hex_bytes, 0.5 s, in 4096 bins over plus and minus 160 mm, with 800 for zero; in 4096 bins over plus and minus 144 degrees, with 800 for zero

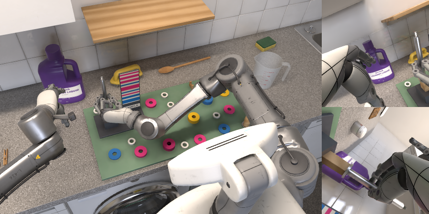R -186 864 754, -37 -1 93, -93 2 -37, 11, tips 16 38 134, 26 64 135, 7 64 135, -11 47 60. L -312 809 661, 13 91 40, 34 34 -88, 104, tips 9 10 133, 25 -112 135, 6 -113 135, -11 -113 131. Camera 1054, 2 77 64, 100 -3 0

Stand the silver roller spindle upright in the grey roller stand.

8E57E8819800800800FFF800800800800800800800800800800800800801800800800800800000800800800800800800800800800800800800
